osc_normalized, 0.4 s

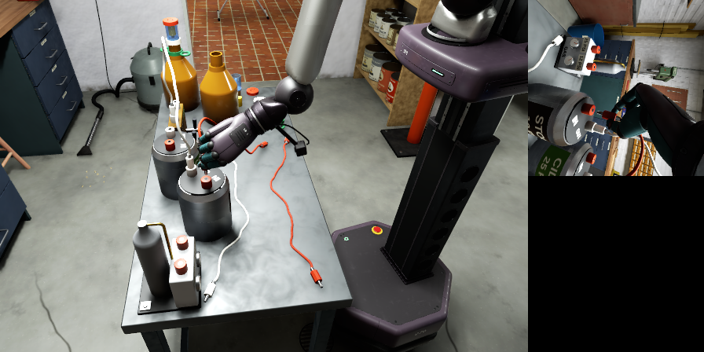R 676 47 238, 54 -56 -63, 72 70 0, 5, tips 17 32 124, 16 58 126, 7 45 62, -10 44 55, -22 42 51. Base. Camera 754 671 726, -24 -72 -65, -95 32 0

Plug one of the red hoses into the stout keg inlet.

[0.012, 0.005, -0.076, -0.071, -0.008, -0.001, 1.00, 0.000, 0.000, 0.000, 0.000, 0.000, 0.000, 0.000, 0.000, 0.000, 0.000, 0.000, 0.000, 0.000, 0.000, 0.000, 0.000, 0.000, 0.000]
